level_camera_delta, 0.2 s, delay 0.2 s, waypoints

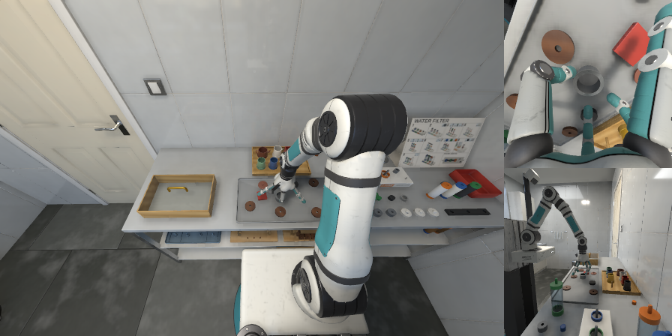R 155 755 458, 0 100 0, 19 0 98, 69, tips 0 -42 146, 113 -37 129, 25 35 146, -25 34 146, -111 -36 131. Base. Camera 820, 0 77 64, 100 0 0

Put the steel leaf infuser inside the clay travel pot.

R500501500500500500499t500500500i499501500m500500500r500499500l498499498 B500500500
